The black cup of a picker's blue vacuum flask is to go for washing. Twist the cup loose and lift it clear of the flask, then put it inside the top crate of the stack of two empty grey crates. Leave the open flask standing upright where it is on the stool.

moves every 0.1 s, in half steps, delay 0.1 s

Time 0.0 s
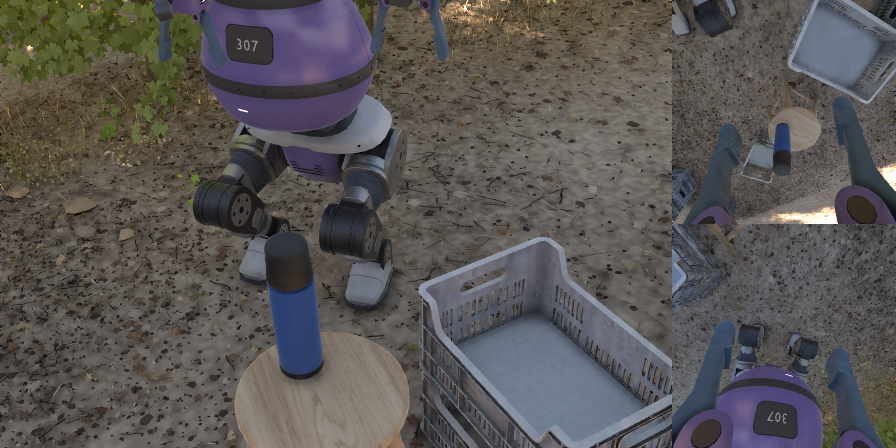C535 R425634573500600500409500541100e363580624 L521626550500600500591500459100e578576605

hold
R500504500 L500504500
R500510500e500510500 L500510500e500510500
R500512500e500514500 L500512500e500514500
L500506500
R500500500 L500500500
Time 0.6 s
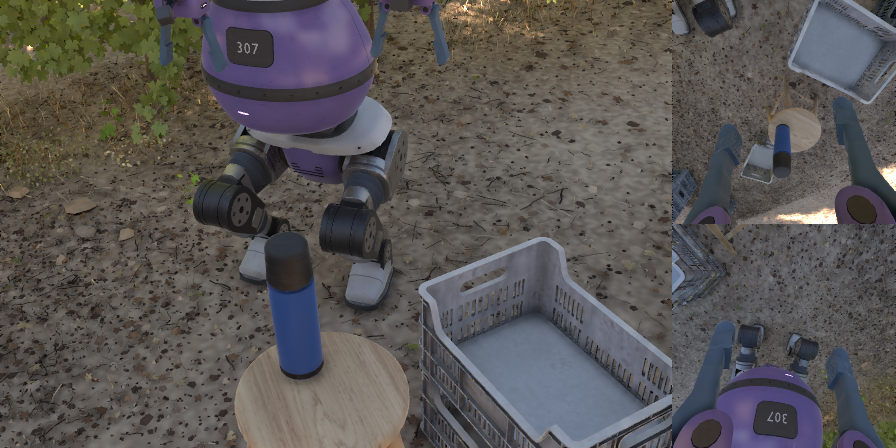C535 R425636573500600500409500541100e363582624 L521628550500600500591500459100e579578605

hold
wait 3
L503500499
L509502495499502502500
L517504488498506504500
L526506484498510508500e514524507
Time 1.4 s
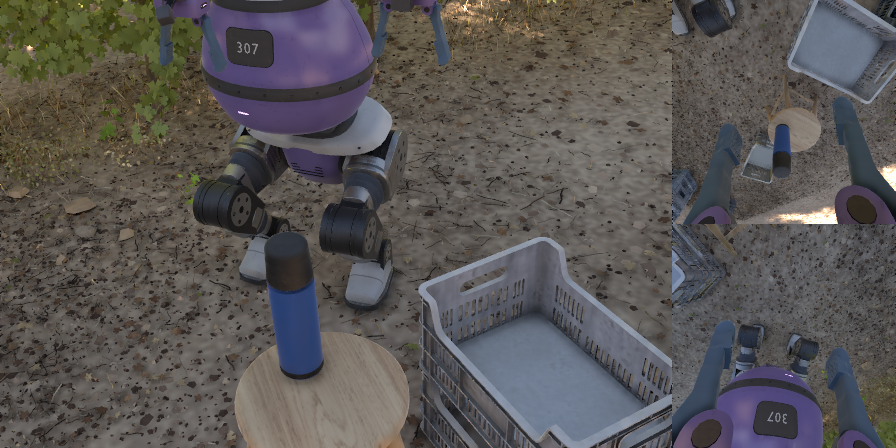C535 R425635574500600500409500541100e363582624 L522628549499600500591500458100e580580605

L532510480497512510500e519532511
L538514476497516510500e521544508
L542522474497520510500e522554506
L541530471497524512500e519562503
L535538468496530513500e516570499
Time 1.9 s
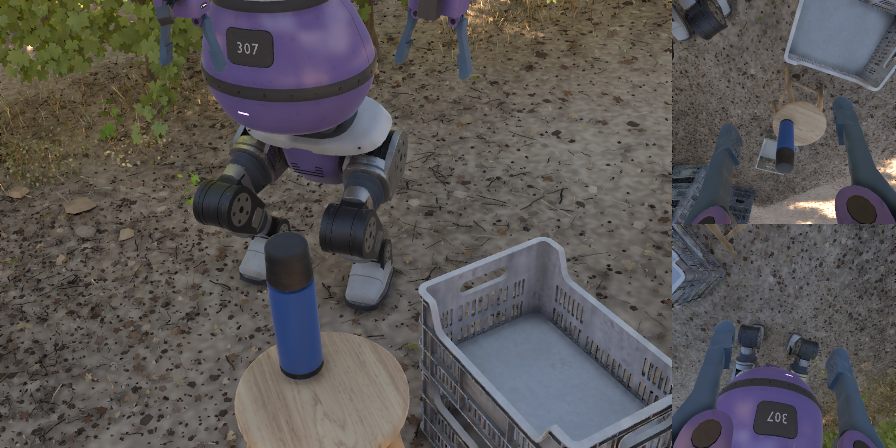C535 R425635573500600500409500541100e363582624 L531632544490600498584507446100e584590607

L530548466496534513500e508574488
L519558465494540513500e502580479
L502564463494546513500e493586472
L484564461493552510500e481582462
L469564458491558509500e466574450
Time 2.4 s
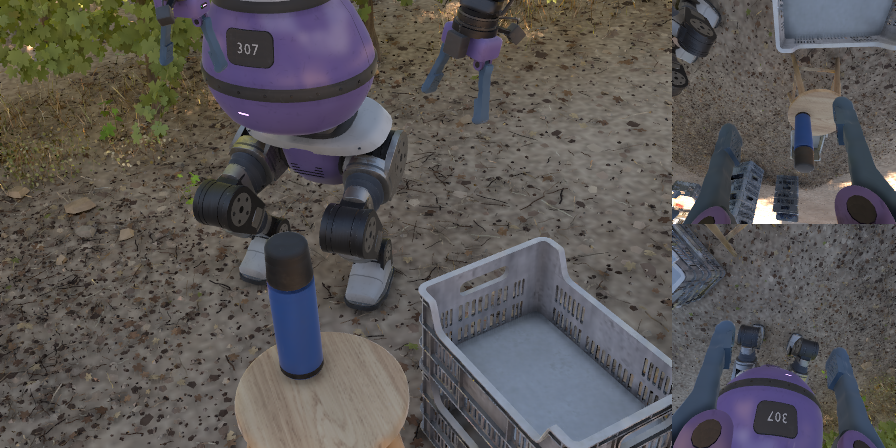C535 R425635574500600500409500541100e363583624 L537646534476597500559514420100e586611603

L450560456489562508500e457566446
L434554457488566505500e448554441
L422542455488568503500e437542433
L415530456487570500500e431526433
L411520459484570497500e427514435
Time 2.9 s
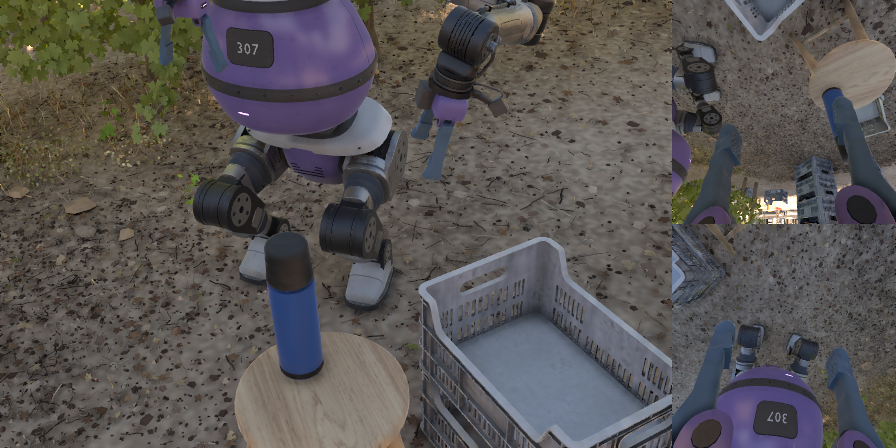C535 R425635573500600500409500541100e363583624 L520662521473596509495508400100e568629583

L411506463483568494500e427502440
L414494467484566492500e425492443
L420486468483564489500e427482449
L427480471484558488500e433476459
L439474475486550489500e441474467
